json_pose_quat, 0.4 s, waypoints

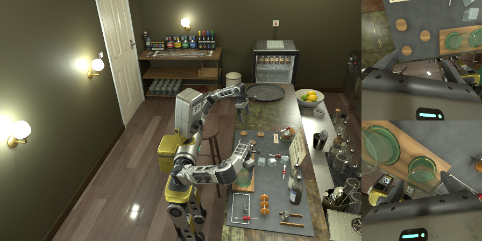R 374 -55 86, 0 0 -100, 70 -72 0, 92. L 366 367 206, 19 -7 -98, -35 -94 0, 110. Base. Camera 361 -1300 1249, -22 82 -54, 98 20 -8
{"right": {"position": [0.374, -0.055, 0.086], "rotation": [0.001, -0.927, -0.376, -0.001], "gripper": 0.092}, "left": {"position": [0.366, 0.367, 0.206], "rotation": [0.018, 0.978, -0.179, 0.102], "gripper": 0.110}, "base": [0.000, 0.000, 0.000]}

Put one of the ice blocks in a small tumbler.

{"right": {"position": [0.374, -0.055, 0.098], "rotation": [0.002, -0.925, -0.380, -0.002], "gripper": 0.094}, "left": {"position": [0.370, 0.356, 0.200]}}
